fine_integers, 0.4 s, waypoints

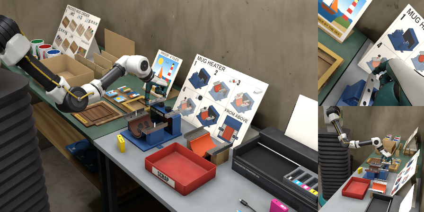R 552 -434 126, -1 0 -100, 95 -32 -1, 59, tips 14 -3 124, 15 95 126, 6 45 63, -10 42 56, -22 42 51. Base. Camera -768 -1303 952, 74 48 -48, 54 -84 0
55199,-43363,12601,-25451,-18279,46,5870,1446,-346,12444,1495,9538,12555,618,4511,6257,-971,4238,5617,-2178,4163,5125,0,0,0

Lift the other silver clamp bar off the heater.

55476,-43542,11545,-25542,-18343,4,4324,1589,2166,12511,1622,7014,12593,620,4433,6325,-979,4256,5588,-2145,4165,5128,-2,12,3
